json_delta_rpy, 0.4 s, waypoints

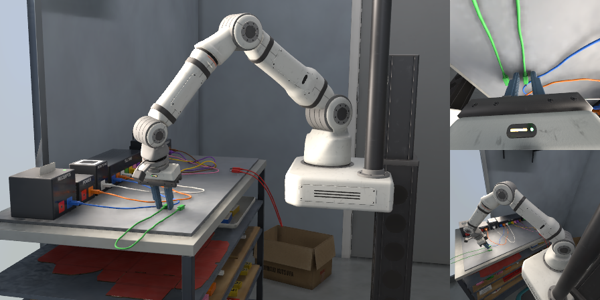R 480 340 25, -4 -34 -94, 99 -11 0, 24. Base. Camera -19 1758 434, 22 -96 -17, -97 -23 0

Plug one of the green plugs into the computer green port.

{"arm": {"position": {"x": 0.1, "y": -6.0, "z": -1.7}}}
